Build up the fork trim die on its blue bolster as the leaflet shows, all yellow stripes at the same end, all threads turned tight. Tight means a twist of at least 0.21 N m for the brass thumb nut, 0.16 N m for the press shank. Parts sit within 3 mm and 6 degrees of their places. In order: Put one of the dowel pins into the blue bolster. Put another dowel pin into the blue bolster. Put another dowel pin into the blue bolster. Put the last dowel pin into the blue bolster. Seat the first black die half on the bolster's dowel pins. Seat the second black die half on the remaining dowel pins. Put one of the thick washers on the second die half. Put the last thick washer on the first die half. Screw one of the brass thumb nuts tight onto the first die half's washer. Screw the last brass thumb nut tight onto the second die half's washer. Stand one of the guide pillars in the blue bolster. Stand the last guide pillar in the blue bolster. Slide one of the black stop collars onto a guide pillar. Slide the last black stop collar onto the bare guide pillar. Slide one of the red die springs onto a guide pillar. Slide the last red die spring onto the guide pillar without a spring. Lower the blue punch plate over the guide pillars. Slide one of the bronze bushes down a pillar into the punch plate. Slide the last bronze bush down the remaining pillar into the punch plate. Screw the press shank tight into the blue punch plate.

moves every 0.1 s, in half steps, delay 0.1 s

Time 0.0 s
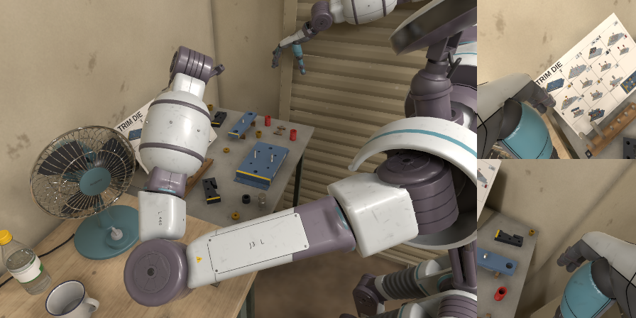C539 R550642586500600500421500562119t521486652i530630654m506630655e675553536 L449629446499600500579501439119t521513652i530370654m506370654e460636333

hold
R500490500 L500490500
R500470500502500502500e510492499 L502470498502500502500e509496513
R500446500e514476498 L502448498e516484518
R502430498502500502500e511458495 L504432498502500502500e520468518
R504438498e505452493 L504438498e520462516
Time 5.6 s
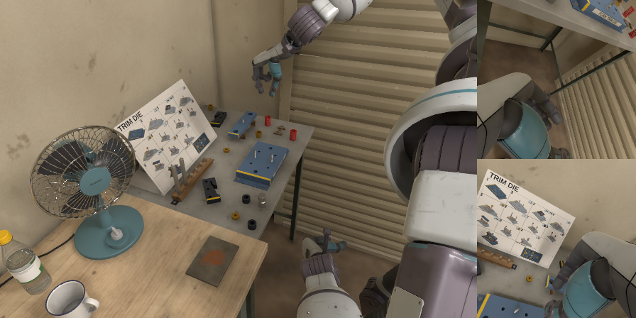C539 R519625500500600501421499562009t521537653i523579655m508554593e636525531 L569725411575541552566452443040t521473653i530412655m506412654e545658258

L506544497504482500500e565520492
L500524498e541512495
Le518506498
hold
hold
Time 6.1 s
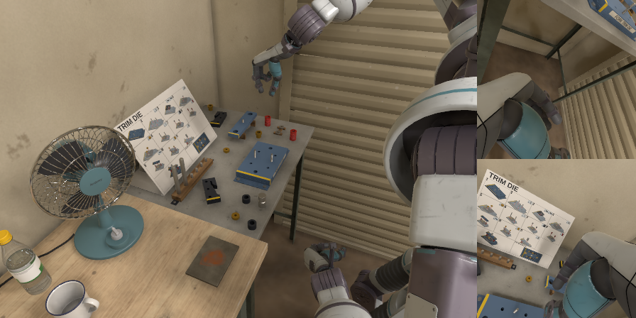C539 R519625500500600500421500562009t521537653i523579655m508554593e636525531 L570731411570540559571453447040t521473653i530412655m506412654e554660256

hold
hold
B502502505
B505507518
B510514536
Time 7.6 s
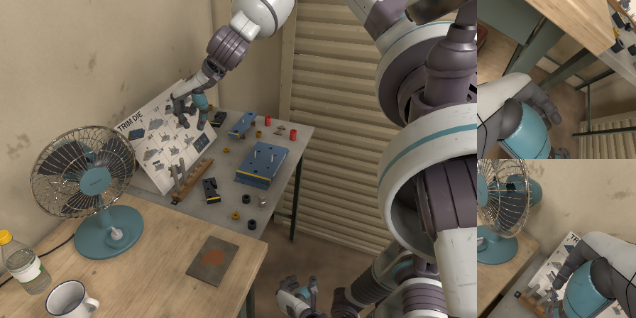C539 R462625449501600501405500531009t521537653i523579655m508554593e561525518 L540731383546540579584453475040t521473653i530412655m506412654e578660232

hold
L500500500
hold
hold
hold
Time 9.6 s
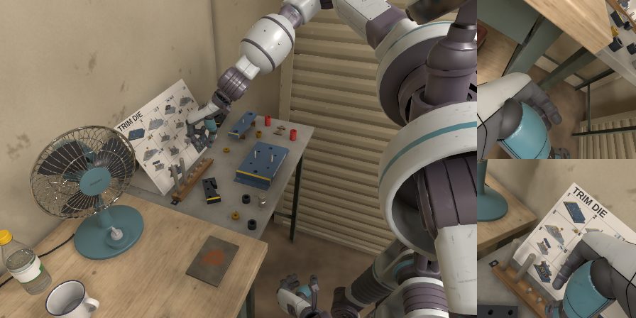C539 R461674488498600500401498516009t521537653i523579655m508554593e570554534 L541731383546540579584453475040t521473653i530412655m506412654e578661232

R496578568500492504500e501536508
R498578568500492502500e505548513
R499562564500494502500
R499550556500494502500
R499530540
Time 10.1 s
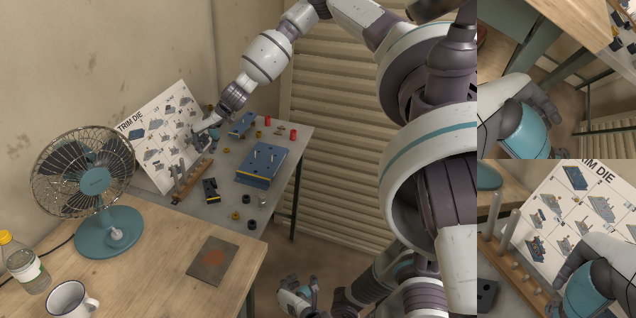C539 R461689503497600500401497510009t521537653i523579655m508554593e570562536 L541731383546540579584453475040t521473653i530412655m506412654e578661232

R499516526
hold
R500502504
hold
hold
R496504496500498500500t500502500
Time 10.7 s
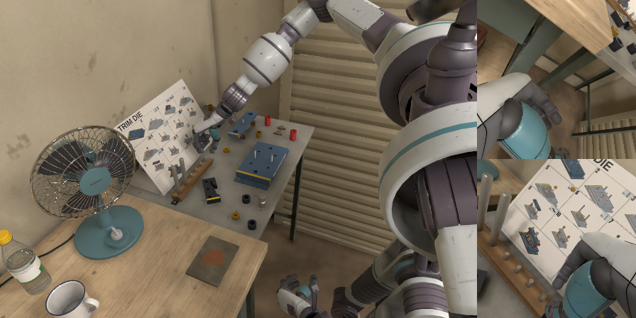C539 R461691506497600500401497510009t521537653i523579655m508554593e570564536 L541731383546540579584453475040t521473653i530412655m506412654e578661232

R495512489t501506499i501496499m500500499e483500494
R495526487t500502500i500499500m500501500e475506491
R495534491t500503499i500498499e479516493
R496530496t500507498i501494498m500500498e484518496
R500522498t500499500i500501500m500500501e486512496
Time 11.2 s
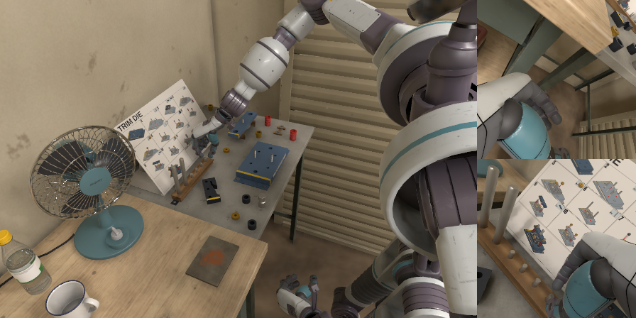C539 R459697504497600500400497509002t522542652i524575654m509555592e565566535 L541731383546540579584453475040t521473653i530412655m506412654e578661232

R502510500t500503499i500498500m500500499
Rt501507498i501493498m500500496
Rt501512496i502488496m500500496
Rt500509498i501492498m500500496
Rt499492502i499506502m500500503
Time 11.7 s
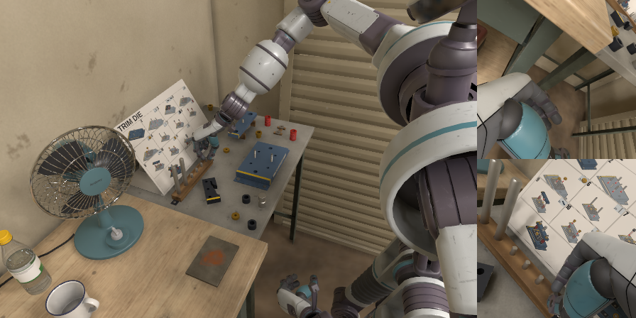C539 R460699504497600500400497509000t522546651i524572653m509555588e565567535 L541731383546540579584453475040t521473653i530412655m506412654e578661232

Rt499490503i498508503m500500503
R500502500t500490502i499508502
Rt500497501i500502501m500500502
R498502500t500501500i500499500m500500502
R498502500i500498499
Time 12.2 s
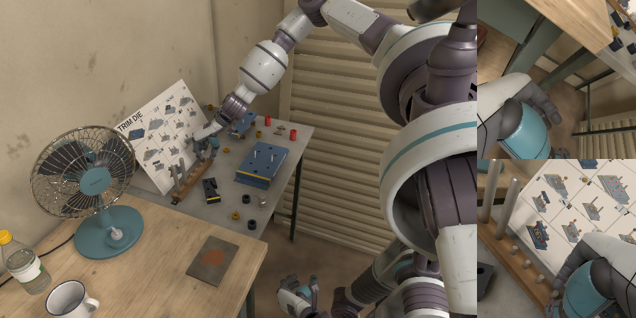C539 R460699504497600500400497509008t521538654i523578655m509555592e565567535 L541731383546540579584453475040t521473653i530412655m506412654e578661232

R500504500
R500504500
hold
R500502500
R500502498
R500504498
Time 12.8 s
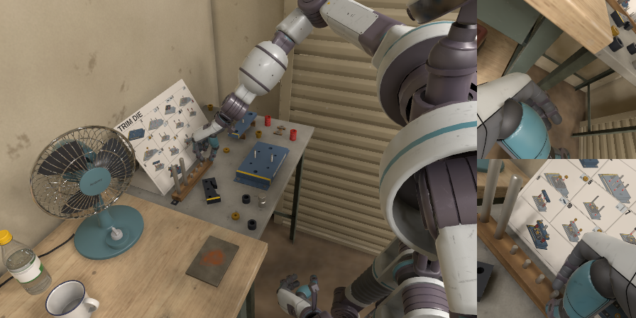C539 R460700504497600500400497509006t521539654i524577654m509555593e564568535 L541731383546540579584453475040t521473653i530412655m506412654e578661232

R500500500
Rt501501499
hold
Rt501500500
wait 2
R500498498502502500500
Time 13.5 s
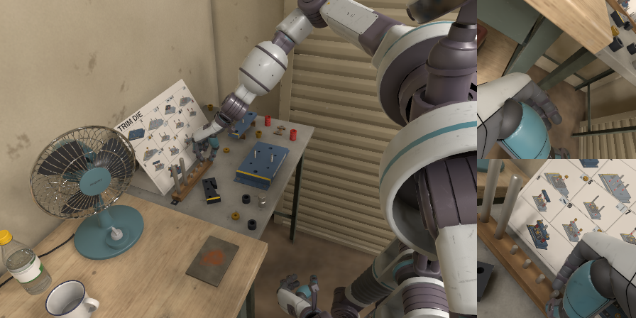C539 R460700504497600500400497509006t522539653i524577654m509555593e564568535 L541731383546540579584453475040t521473653i530412655m506412654e578661232

R500494498
hold
R500498500
hold
hold
Rt500502500
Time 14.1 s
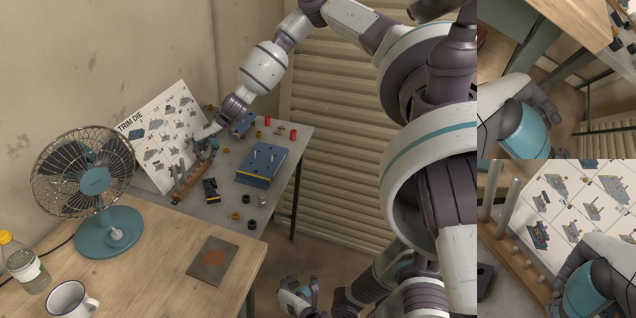C539 R460699504497600501401497510006t522539653i524577654m509555593e565567535 L541731383546540579584453475040t521473653i530412655m506412654e578661232

Rt500505500i501497501
Rt500505500
Rt500505500i501495500
Rt499505500i500493500
Rt499505500i500494500
Rt500501499i500498499
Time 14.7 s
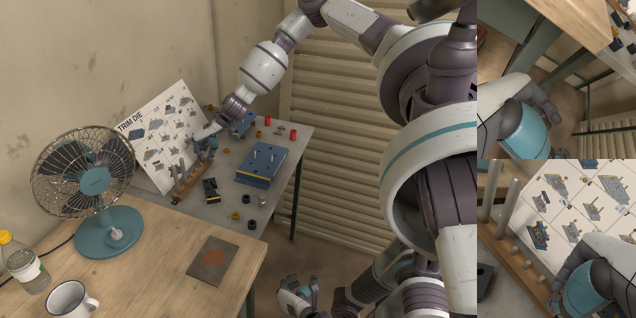C539 R460699504497600501401497510000t521545654i524572656m509555593e565567535 L541731383546540579584453475040t521473653i530412655m506412654e578661232

Rt501505498i501495497m500500498
Rt502508496i502492496m500499496
Rt501509497i501491497
R500498500m500500496
R500488500t501508498m500500496
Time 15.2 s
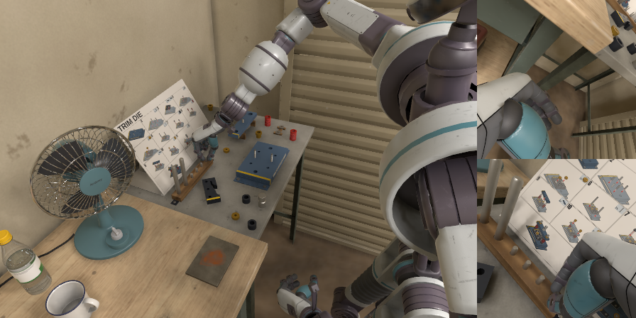C539 R460699504497600501401497510000t521546653i524571655m509554589e565567535 L541731383546540579584453475040t521473653i530412655m506412654e578661232

R502474498m500500496
R512460497m500500496
R531454494500500498500
R562460489m500500496
R589472482
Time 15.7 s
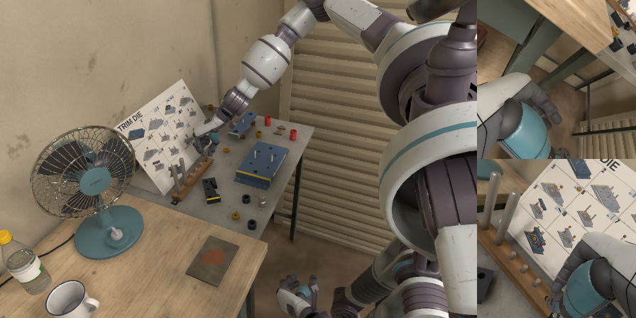C539 R464691503497600501401497510000t521546653i524571655m509554583e572560536 L541731383546540579584453475040t521473653i530412655m506412654e578661232

R605488482m500500497
R609494482m500501498
R607502480
R603508480
R589512482
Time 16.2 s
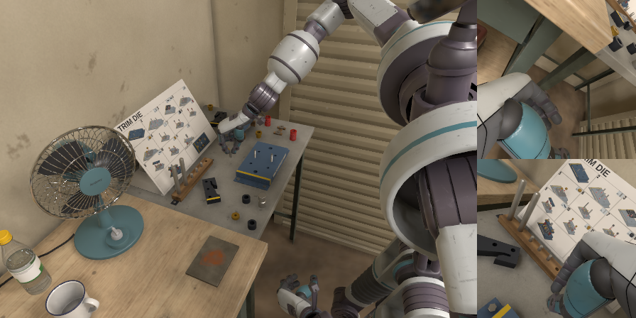C539 R490688498497600501401497510000t521546653i524571655m509555579e600566543 L541731383546540579584453475040t521473653i530412655m506412654e578661232

R572512486
R550512490
R529508495
R512506497
hold
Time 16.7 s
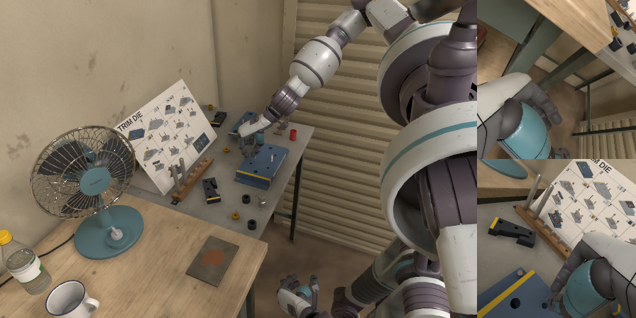C539 R505691495497600501401497510000t521546653i524571655m509555579e612571544 L541731383546540579584453475040t521473653i530412655m506412654e578661232

hold
R500500500
hold
R502506498504500500500
R502510498506500501500
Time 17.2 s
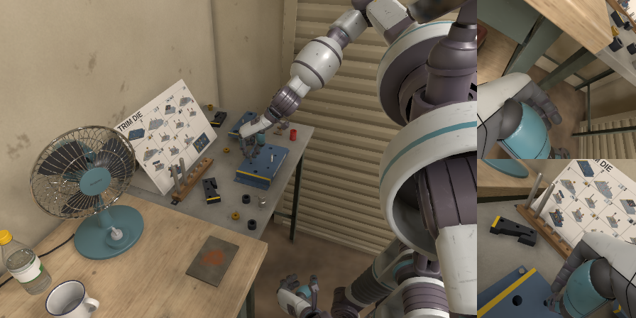C539 R505691495497600502401497510000t521546653i524571655m509555579e612571544 L541731383546540579584453475040t521473653i530412655m506412654e578661232

R500510498506500501500
R498506500
R500506500
R500504500
R500504500
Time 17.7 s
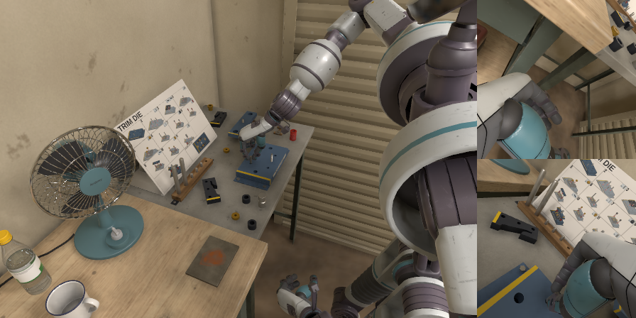C539 R505693495497600504401497510000t521546653i524571655m509555579e610572544 L541731383546540579584453475040t521473653i530412655m506412654e578661232

R500504500
R500506500
R500510500
R500512500
R500512500
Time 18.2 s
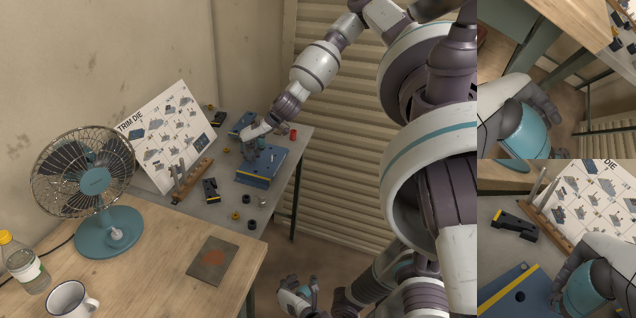C539 R505696495497600504401497510000t521546653i524571655m509555579e609573544 L541731383546540579584453475040t521473653i530412655m506412654e578661232

R500510500e490502499
R502510500e486496498
R500506500e486494498
Re492498499
hold
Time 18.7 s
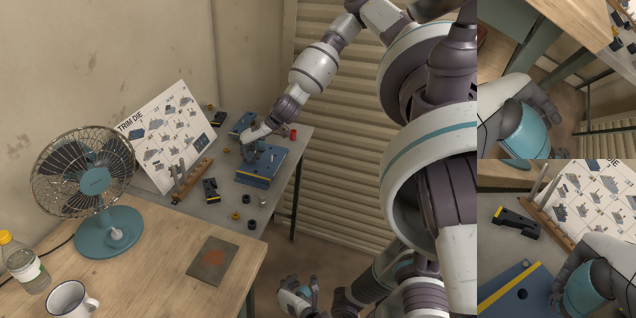C539 R505698495497600505401497510000t521547653i524571655m509555579e606572544 L541731383546540579584453475040t521473653i530412655m506412654e578661232

hold
R502500500500496500500t502507498i501492498m500501499
R500500500500494502500t501503499i501496499m500500499
R500500500500494500500t500499500i500500499m500499500
R500502500500494500500i500501500m500499501
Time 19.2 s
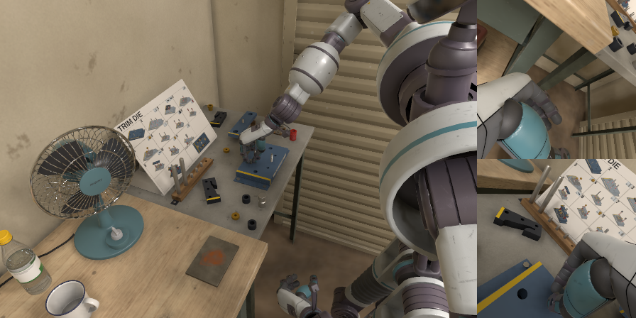C539 R505697495497600504400496506000t521545653i524572655m509555579e607572544 L541731383546540579584453475040t521473653i530412655m506412654e578661232

R500500500500492500500
R500500500500492500500t500499500i500501500
R500498500500492500500t500498500i500502500
R500498500500494500500t500494500i499506500m500500502
R500488500500496500500t500493500i499506500m500501505
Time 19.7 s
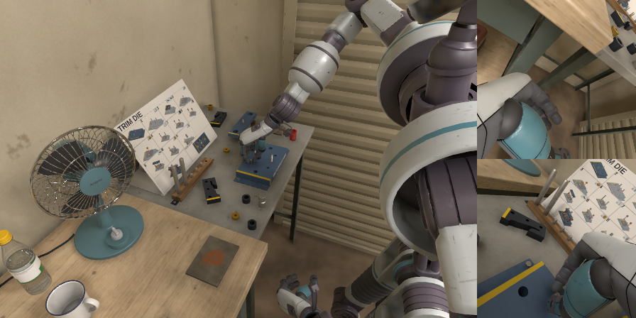C539 R505697495496600504400496500002t521543653i524575655m509555580e607571544 L541731383546540579584453475040t521473653i530412655m506412654e578661232

R498476500m500500505
R484460500m500499509
R466458502498502500500
R433466504498504500500m500500506
R405480507498506498500
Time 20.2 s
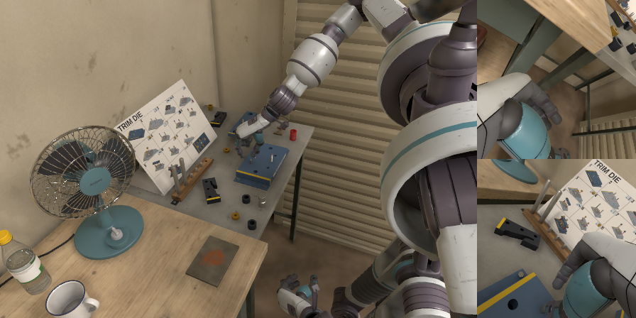C539 R498689496496600503400495500009t521537653i523579655m509554591e603564543 L541731383546540579584453475040t521473653i530412655m506412654e578661232

R391492505498506498500m500500502e376464477
R387500505498508500500e380476474
R389506505498508502500e390490473
R395510506498506502500e401500472
R409514507498506502500
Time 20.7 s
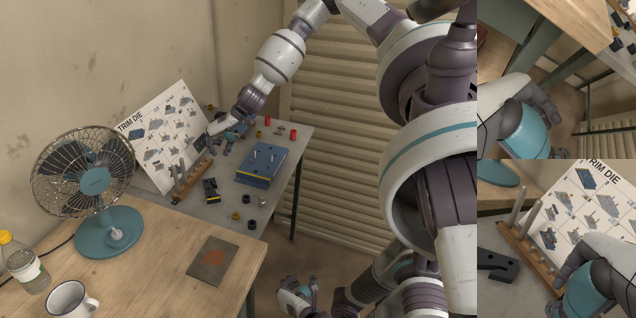C539 R470689497497600501400497506009t521537653i523579655m509554593e572558536 L541731383546540579584453475040t521473653i530412655m506412654e578661233

R425514507
R447512504500504502500
R470508502
R488504503
R498502502
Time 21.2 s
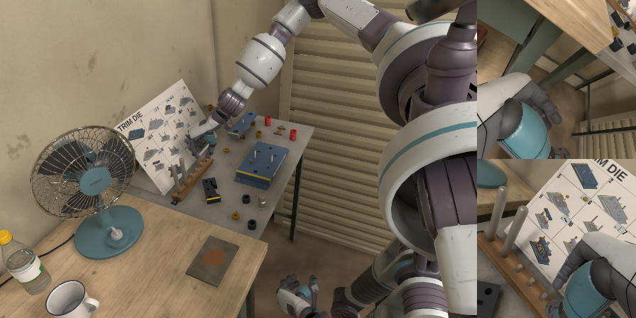C539 R457691498496600501400496509009t521537653i523579655m509554593e561560532 L541731383546540579584453475040t521473653i530412655m506412654e578661232

hold
hold
R497506494t500501500i500498500
R493512487
R493526487t501505499i501494499m500500498
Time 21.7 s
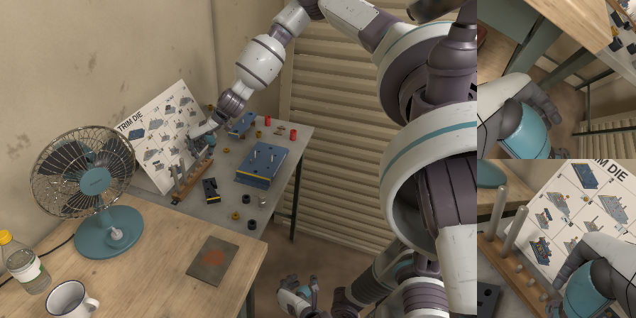C539 R456693497496600501401496509008t521538653i523578655m509554593e560561532 L541731383546540579584453475040t521473653i530412655m506412654e578661232

R495532493500500500500t500501500i500499500m500500501
R498532498t500502500i500497500m499500500
R498520500t500498501i500502501m500500501
R500510500t500500501i500501500
hold
